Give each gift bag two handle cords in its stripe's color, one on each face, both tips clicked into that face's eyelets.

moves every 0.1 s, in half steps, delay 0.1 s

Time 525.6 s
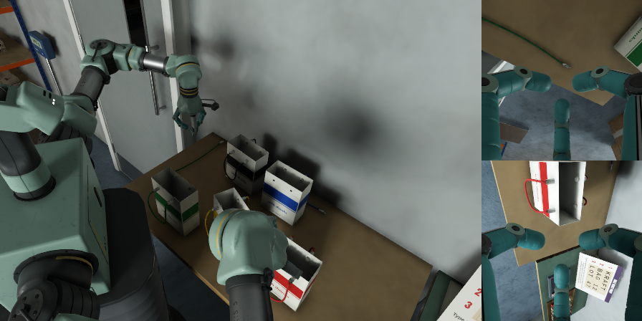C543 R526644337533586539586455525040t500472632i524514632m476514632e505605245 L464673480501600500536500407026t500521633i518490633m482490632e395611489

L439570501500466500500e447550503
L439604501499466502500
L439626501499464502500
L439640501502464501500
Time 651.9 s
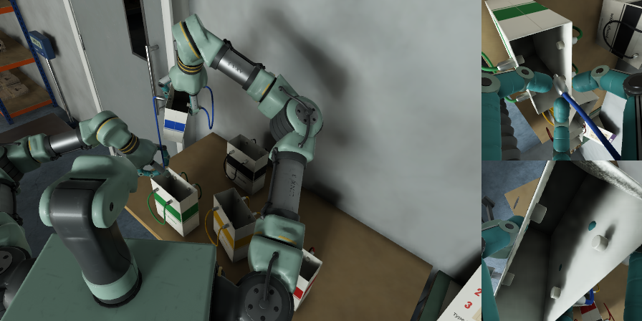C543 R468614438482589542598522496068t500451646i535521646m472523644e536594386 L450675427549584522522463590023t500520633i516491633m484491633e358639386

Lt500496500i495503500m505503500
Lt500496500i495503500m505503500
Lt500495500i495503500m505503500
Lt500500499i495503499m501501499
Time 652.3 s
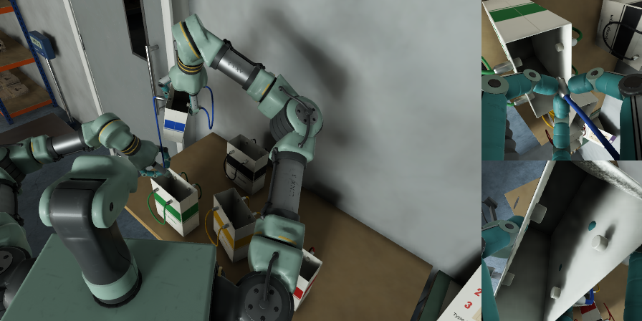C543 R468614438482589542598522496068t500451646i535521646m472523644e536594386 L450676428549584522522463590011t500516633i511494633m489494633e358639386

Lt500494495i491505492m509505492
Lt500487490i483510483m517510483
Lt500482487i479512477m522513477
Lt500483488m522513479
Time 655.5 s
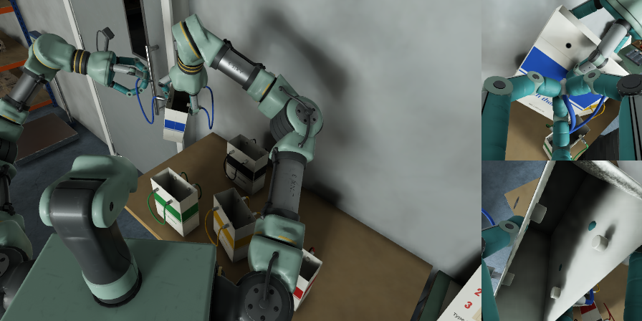C543 R468614438482589542598522496068t500451646i535521646m472523644e536594386 L444602443595530511527440425006t500513632i508495633m491494633e359626387

L515484500
L505492498
hold
hold
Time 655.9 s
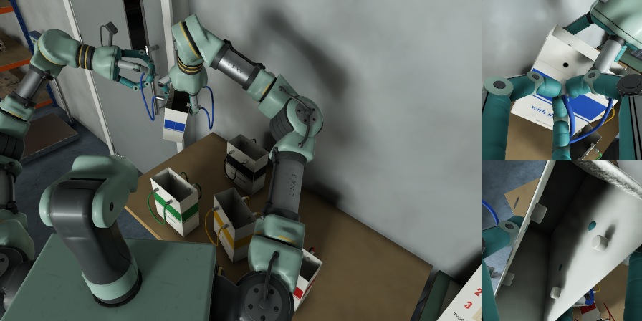C543 R468614438482589542598522496068t500451646i535521646m472523644e536594386 L448599444596527511524447419006t500513632i508495633m492494633e362625389

hold
hold
hold
L504498495
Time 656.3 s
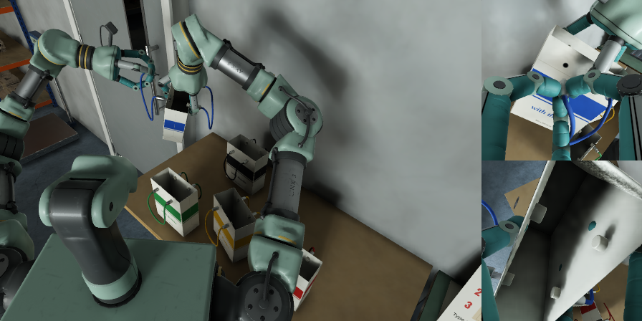C543 R468614438482589542598522496068t500451646i535521646m472523644e536594386 L448599443596527511524447419006t500513632i508495633m492494633e362625389

hold
hold
hold
Rm502495500
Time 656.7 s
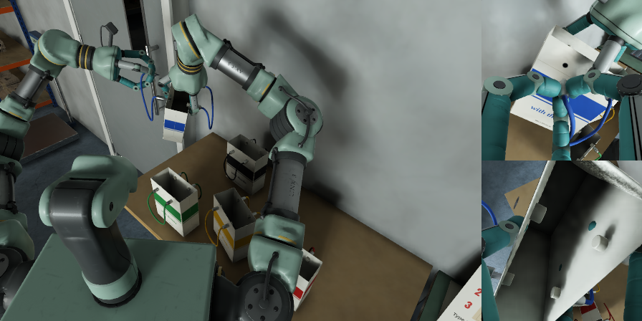C543 R468614438482589542598522496068t500451646i535521646m472523644e536594386 L448599443596527511524447419006t500513632i508495633m492494633e362625389

hold
hold
hold
hold
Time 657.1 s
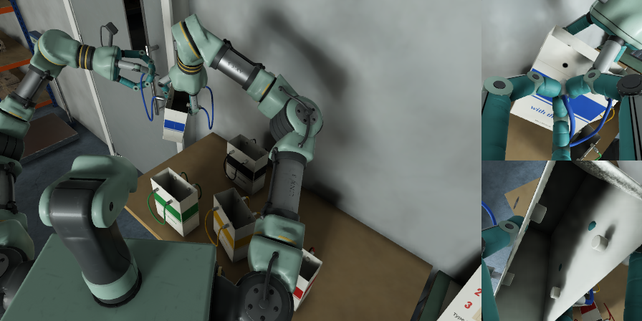C543 R468614438482589542598522496068t500451646i535521646m471523645e536594386 L448599443596527511524447419006t500513632i508495633m492494633e362625389

hold
hold
hold
hold
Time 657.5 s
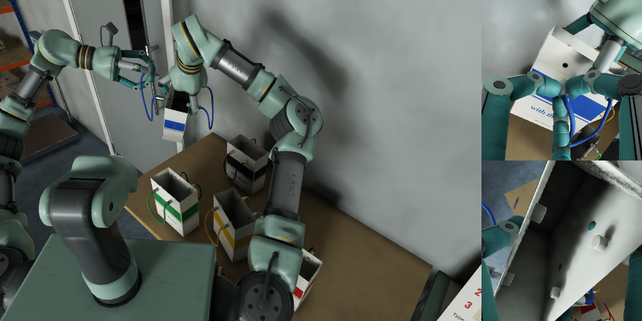C543 R468614438482589542598522496068t500451646i535520646m471523645e536594386 L448599443596527511524447419006t500513632i508495633m492494633e362625389

hold
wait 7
L506498496500502500500
L510498496500506500500
L520500499498510499500
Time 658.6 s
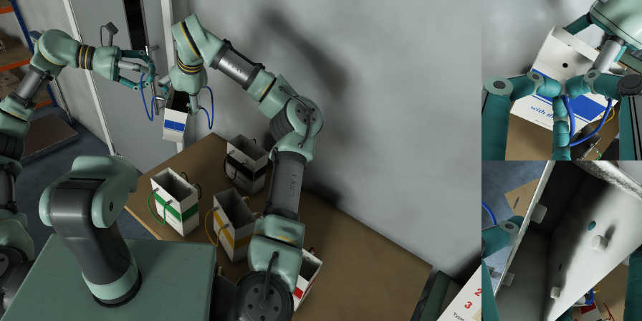C543 R468614438482589542598522496068t500451646i535520646m471523645e536594386 L448599443596527511524447419006t500513632i508495633m492494633e362625389

L528500500497512501500
L532500502497514501500
L530500499498512499500
L522500498498508499500
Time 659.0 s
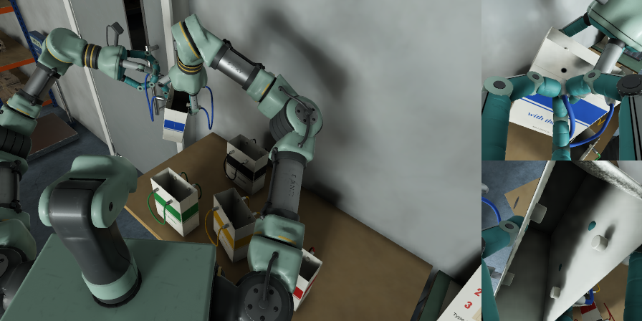C543 R468614438482589542598522496068t500451646i535520646m471523645e536594386 L451599444596527504519446418006t500513632i508495633m492494633e367624391

L517500496498504499500
L512500496
L512500496
L510500496
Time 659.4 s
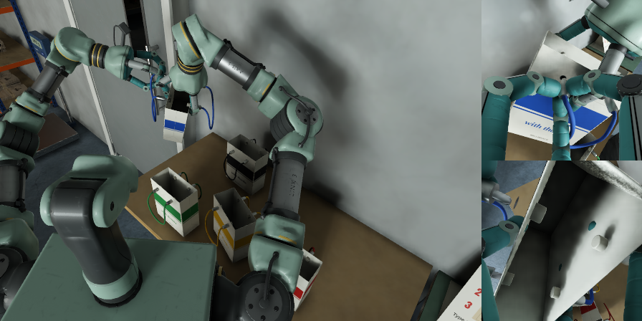C543 R468614438482589542598522496068t500451646i535520646m471523645e536594386 L454600444596527500515445418006t500513632i508495633m492494633e370624392

hold
hold
L506498496
hold
